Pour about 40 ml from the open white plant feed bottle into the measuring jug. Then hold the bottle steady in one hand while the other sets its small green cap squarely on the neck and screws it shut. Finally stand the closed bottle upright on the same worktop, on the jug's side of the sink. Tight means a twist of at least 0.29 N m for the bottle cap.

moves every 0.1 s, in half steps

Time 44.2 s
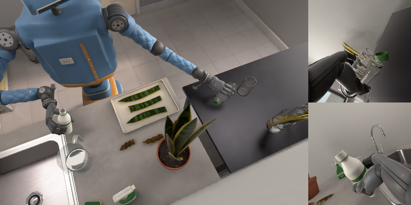C562 R392716333585533460471467410037t516517623i526569625m506573625r485576621e282707371 L609763404577564495459555573064t517494624i527414625m506412625r484412621e499727465

L496494499508502496500
L498494499508502496500
hold
hold
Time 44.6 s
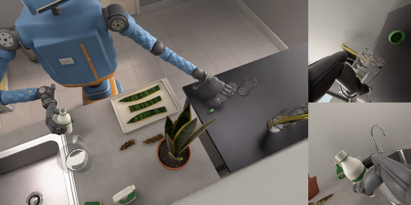C562 R392716333585533460471467410037t516517623i526569625m506573625r485576621e282707371 L609763404578562497461552576064t517494624i527414625m506412625r484412621e499727465

hold
hold
hold
hold
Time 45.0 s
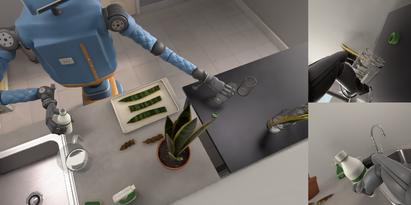C562 R392716333585533460471467410037t516517623i526569625m506573625r485576621e282707371 L609763404578562497461552576064t517494624i527414625m506412625r484412621e499727465

L497494501497500501500
L497492503492498504500
L496488505485496508500
L496484505479494512500
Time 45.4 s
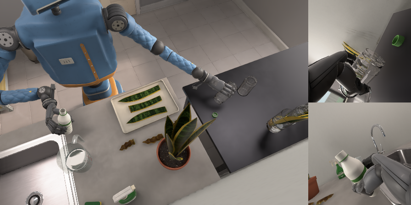C562 R392716333585533460471467410037t516517623i526569625m506573625r485576621e282707371 L608762405575565494457556570064t517494624i527414625m506412625r484412621e499726466

L498480508474494517500
L498480508469492518500
L497482510467490519500e507492517
L498482508467492519500
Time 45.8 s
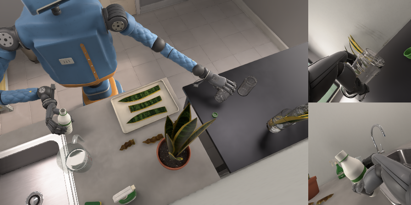C562 R392716333585533460471467410037t516517623i526569625m506573625r485576621e282707371 L608759406566573482444564553064t517494624i527414625m506412625r484412621e501725470

L498482506469492518500
L499486504469492520500
L499486504469492520500
L499488502469490518500
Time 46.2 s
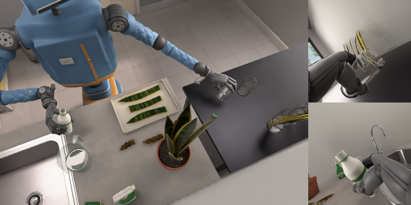C562 R392716333585533460471467410037t516517623i526569625m506573625r485576621e282707371 L608758406557576468432565534064t517494624i527414625m506412625r484412621e502723472

L499490502467490517500
L502492501467492519500
L501492503469492520500
L499492502469492520500
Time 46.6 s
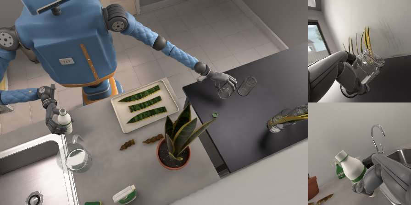C562 R392716333585533460471467410037t516517623i526569625m506573625r485576621e282707371 L608757405549574453421560513064t517494624i527414625m506412625r484412621e502723472

L499494502469492520500
L500494500469492518500
L500494500469490518500
L499496502469490520500
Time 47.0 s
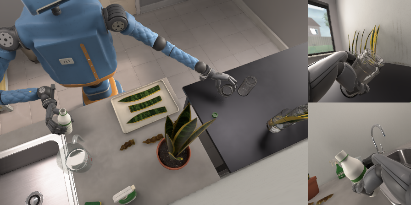C562 R392716333585533460471467410037t516517623i526569625m506573625r485576621e282707371 L609757404542568439413549494064t517494624i527414625m506412625r484412621e502723471

L500498500467492519500
L500498500467492519500
L500500500469492520500
L500502500469492518500
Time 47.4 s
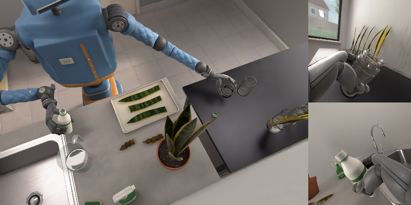C562 R392716333585533460471467410037t516517623i526569625m506573625r485576621e282707371 L609757404537557426408532479064t517494624i527414625m506412625r484412621e503723470

L499508502469490518500
L497514501469490520500
L498516499469492520500
L498514499469492518500
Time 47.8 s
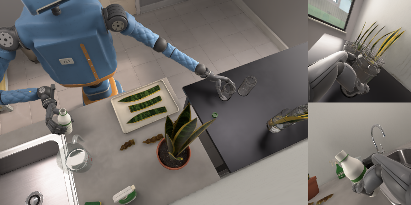C562 R392716333585533460471467410037t516517623i526569625m506573625r485576621e282707371 L609761403535543417406512467064t517494624i527414625m506412625r484412621e503723468

L499516502474492515500
L497516501482494511500
L498514499489498507500
L498512499494498505500
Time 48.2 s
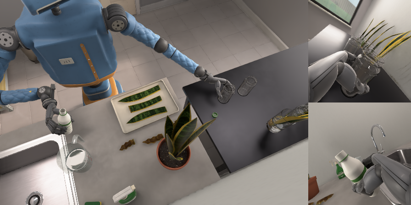C562 R392716333585533460471467410037t516517623i526569625m506573625r485576621e282707371 L609765403535535413407501463064t517494624i527414625m506412625r484412621e505722466

L499506502497498501500
L497502501
hold
hold
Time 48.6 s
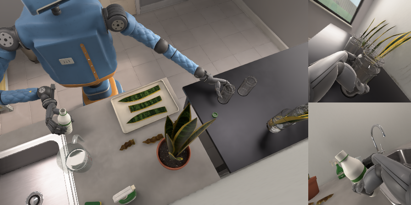C562 R392716333585533460471467410037t516517623i526569625m506573625r485576621e282707371 L609766403535535413407500462064t517494624i527414625m506412625r484412621e505721464

L497498501t501473497i499516499m500508499r500504500
Lt500491500i500505500m500503500r500501500
Lt500501500i500499500m500499500r500499500
Lt500501500m500499500r500499500
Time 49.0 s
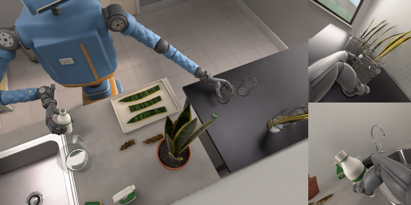C562 R392716333585533460471467410037t516517623i526569625m506573625r485576621e282707371 L609766403535535413407500462068t517496623i527412625m506411625r484411621e505721464

Lt500501500i500498500m500498500r500498500
Lt500501500i500498500m500497500r500497500
Lt500505500i501494500m500494500r499494500
Lt500510500i501490500m500490500r499490500
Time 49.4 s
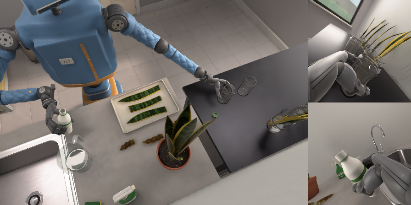C562 R392716333585533460471467410037t516517623i526569625m506573625r485576621e282707371 L609766403535535413407500462077t517500624i528408625m506406625r483406621e505721464

Lt500513499i501487500m500486500r499486500
Lt500511498i501490499m500489500
Li501494499r499494500
Lt500502499i500497499
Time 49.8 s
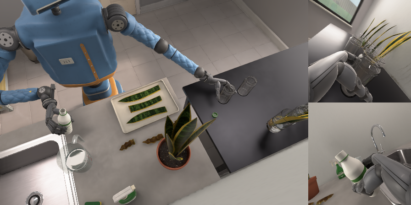C562 R392716333585533460471467410037t516517623i526569625m506573625r485576621e282707371 L609766403535535413407500462096t517513622i529395624m506393625r482394621e505721464

hold
hold
L497494503
L495494509
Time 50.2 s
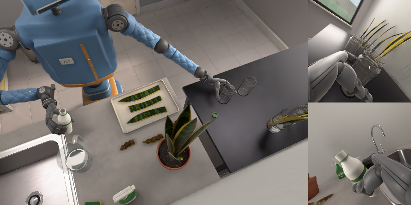C562 R392716333585533460471467410037t516517623i526569625m506573625r485576621e282707371 L609766403535535413407500462096t517513622i529396624m506393625r482393621e505721464

L490492518
L486488533501502498500
L480484544503504497500
L477478554509506492500
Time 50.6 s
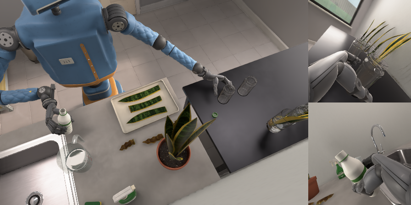C562 R392716333585533460471467410037t516517623i526569625m506573625r485576621e282707371 L606764410534536413407502464096t517513622i529396624m506393625r482393621e502722472

L474474557514508488500
L469474551520512483500
L467474538524514482500
L466476523527516481500
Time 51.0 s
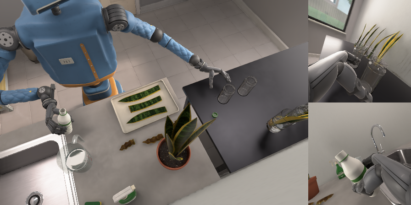C562 R392716333585533460471467410037t516517623i526569625m506573625r485576621e282707371 L600759420532546417405519474096t517513622i529396624m506393625r482393621e497721487

L465480510527516479500
L463486503527516479500
L462486501527516479500
L463484499527516479500
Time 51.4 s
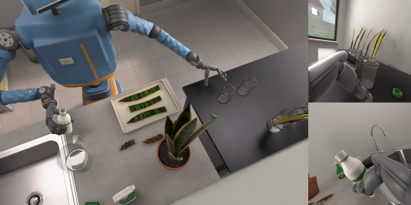C562 R392716333585533460471467410037t516517623i526569625m506573625r485576621e282707371 L592757421530559425408537492096t517513622i529396624m506393625r482393621e493720494

L461486498527516479500
L461486498527518479500
L463486499527518479500
L466488496527516479500
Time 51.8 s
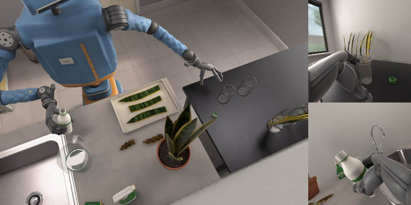C562 R392716333585533460471467410037t516517623i526569625m506573625r485576621e282707371 L584755421531569435415551513096t517513622i529396624m506393625r482393621e490717500

L469492492527516479500
L475496486527516479500
L483500482527516479500
L488502477527516479500
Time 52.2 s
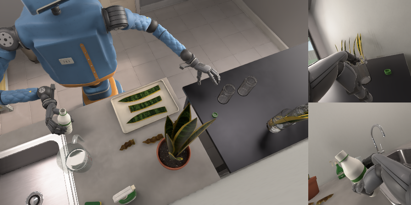C562 R392716333585533460471467410037t516517623i526569625m506573625r485576621e282707371 L580756418536576446426559534096t517513622i529396624m506393625r482393621e490716502

L491504474527516479500
L492504472527516481500
L491504474527516481500
L489504474527516479500
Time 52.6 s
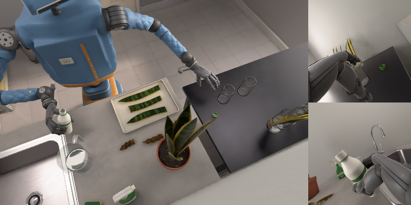C562 R392716333585533460471467410037t516517623i526569625m506573625r485576621e282707371 L579757412542581458441559555096t517513622i529395624m506393625r482393621e494714501

L491504474527516479500
L491506474529516480500
L491506474529516480500
L491506474527516479500
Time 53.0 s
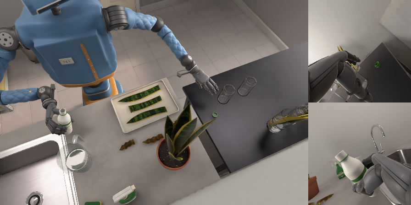C562 R392716333585533460471467410037t516517623i526569625m506573625r485576621e282707371 L577759406550581470458553573096t517513622i529395624m506393625r482393621e499711498

L491506474527516479500
L492506472527516479500e533478481
L494508467527516481500
L503514457527516481500
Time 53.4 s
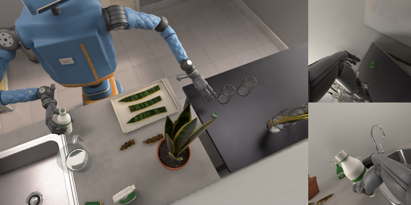C562 R392716333585533460471467410037t516517623i526569625m506573625r485576621e282707371 L577762399560578480475541588096t517513622i529395624m506393625r482393621e505707494

L511518445527516479500
L521520433527516481500
L528524425524514482500
L529522427522512482500
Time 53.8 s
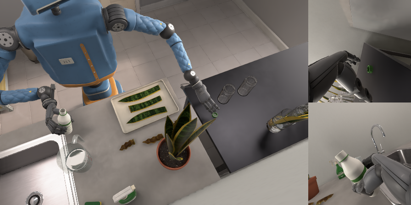C562 R392716333585533460471467410037t516517623i526569625m506573625r485576621e282707371 L583768385569572488490525596096t517513622i529395624m506393625r482393621e514705478

L525520432522512484500
L520514450516510488500
L513508466511508493500
L503504482
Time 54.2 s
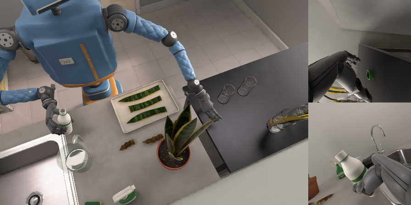C562 R392716333585533460471467410037t516517623i526569625m506573625r485576621e282707371 L587771375574567492498515599096t517513622i529395624m506393625r482393621e518706463

hold
hold
hold
hold
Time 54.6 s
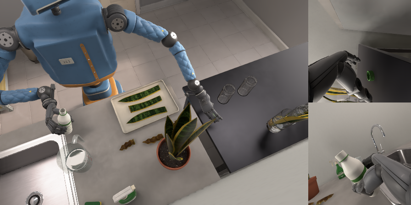C562 R392716333585533460471467410037t516517623i526569625m506573625r485576621e282707371 L587771374574567491498515599096t517513622i529395624m506393625r482393621e518706462

hold
hold
Lm500503500
Lm500522497r501515501
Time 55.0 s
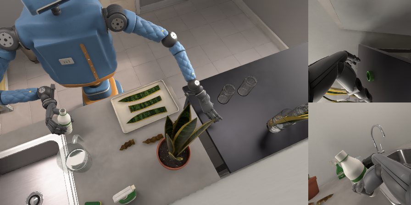C562 R392716333585533460471467410037t516517623i526569625m506573625r485576621e282707371 L587771374574567491498515599096t517513622i529395624m506396625r482394621e518706462

Li500499500m500548481r504545492
Lm500554459r505562465
Lm500536456r503546448
Lr501519457
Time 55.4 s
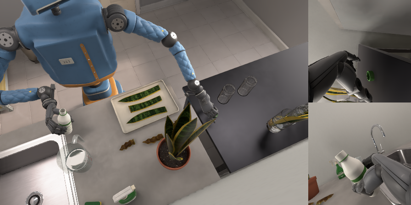C562 R392716333585533460471467410037t516517623i526569625m506573625r485576621e282707371 L587771374574567491498515599072t517513622i529395624m506455582r487460579e518706462

Lr500501482
Lm500501496r500500494
hold
Lm500500499
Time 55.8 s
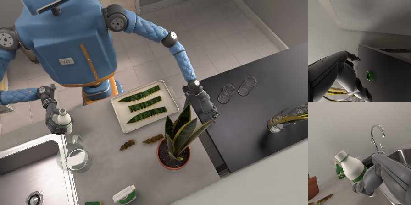C562 R392716333585533460471467410037t516517623i526569625m506573625r485576621e282707371 L587771374574567491498515599071t517513622i529395624m506456575r487460568e518706462

Lr500500499
hold
hold
hold
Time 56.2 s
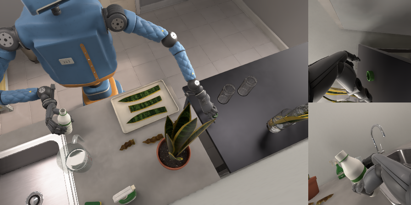C562 R392716333585533460471467410037t516517623i526569625m506573625r485576621e282707371 L587771374574567491498515599071t517513622i529395624m506456575r487460567e518706462

hold
hold
hold
hold
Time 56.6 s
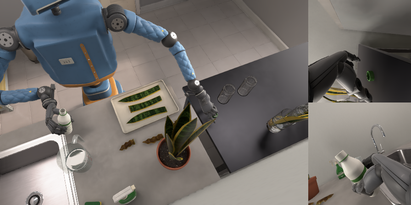C562 R392716333585533460471467410037t516517623i526569625m506573625r485576621e282707371 L587771374574567491498515599071t517513622i529395624m506456575r487460567e518706462

hold
hold
hold
hold
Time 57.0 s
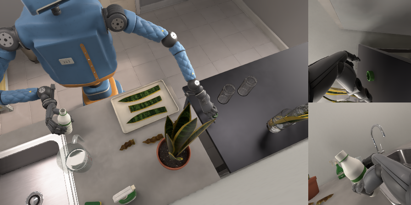C562 R392716333585533460471467410037t516517623i526569625m506573625r485576621e282707371 L587771374574567491498515599071t517513622i529395624m506456575r487460567e518706462

hold
hold
hold
hold
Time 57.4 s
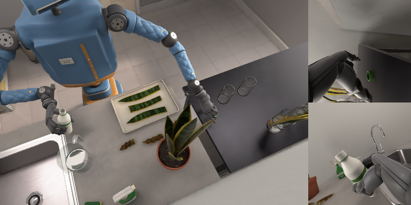C562 R392716333585533460471467410037t516517623i526569625m506573625r485576621e282707371 L587771374574567491498515599071t517513622i529395624m506456575r487460567e518706462

hold
hold
hold
hold
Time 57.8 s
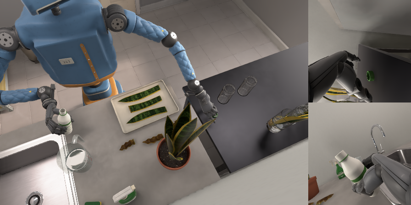C562 R392716333585533460471467410037t516517623i526569625m506573625r485576621e282707371 L587771374574567491498515599071t517513622i529395624m506456575r487460567e518706462

hold
hold
hold
hold
